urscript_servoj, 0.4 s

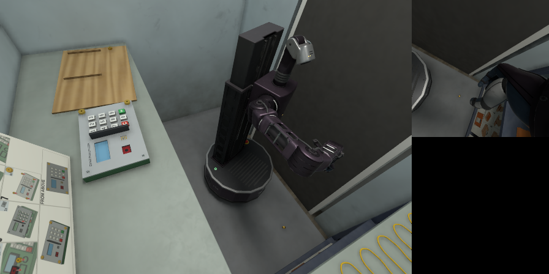R joints 104 32 -116 118 82 -51 30, 409 -25 665, -16 -25 -96, 50 82 -29, 17, tips 12 18 105, 13 60 105, 6 37 63, -8 34 56, -18 33 50. Torso joints 393. Base. Camera 329 -833 1501, -41 50 -77, 71 70 7
servoj([1.8117, 0.5611, -2.0164, 2.0618, 1.4291, -0.8850, 0.5150])
rq_move(200)
set_thumb([0.012, 0.018, 0.105])
set_index([0.013, 0.060, 0.105])
set_middle([0.006, 0.037, 0.063])
set_ring([-0.008, 0.034, 0.056])
set_little([-0.018, 0.033, 0.050])
set_torso([0.393])
set_base([0.000, 0.000, 0.0000])

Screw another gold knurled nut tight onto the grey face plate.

servoj([1.8252, 0.5637, -2.0133, 2.0676, 1.4433, -0.8895, 0.5121])
set_ring([-0.008, 0.033, 0.055])
set_torso([0.359])
set_base([0.000, 0.000, 0.0001])
